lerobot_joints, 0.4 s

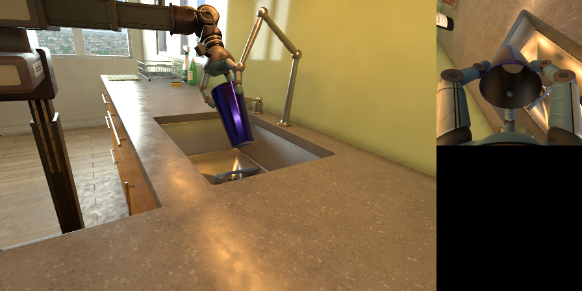R joints -76 140 121 -38 -80 -104, 370 685 1066, 63 2 -78, -78 -6 -63, 76, tips 0 -45 146, 40 25 146, -41 25 146. Torso joints 778. Camera 908 354 1197, -80 45 -40, 47 88 5
{"j1.pos": -76.4, "j2.pos": 139.7, "j3.pos": 120.7, "j4.pos": -38.0, "j5.pos": -80.5, "j6.pos": -104.3, "grip.pos": 54, "thumb_x.pos": 0.0, "thumb_y.pos": -44.5, "thumb_z.pos": 146.1, "index_x.pos": 39.7, "index_y.pos": 24.5, "index_z.pos": 146.3, "middle_x.pos": -40.6, "middle_y.pos": 24.7, "middle_z.pos": 146.4, "t1.pos": 777.8}

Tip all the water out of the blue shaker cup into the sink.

{"j1.pos": -76.4, "j2.pos": 139.9, "j3.pos": 120.8, "j4.pos": -38.2, "j5.pos": -80.5, "j6.pos": -104.3, "grip.pos": 43, "thumb_x.pos": 0.0, "thumb_y.pos": -22.1, "thumb_z.pos": 140.8, "index_x.pos": 6.1, "index_y.pos": 7.9, "index_z.pos": 135.3, "middle_x.pos": -7.2, "middle_y.pos": 8.6, "middle_z.pos": 136.3, "t1.pos": 730.1}
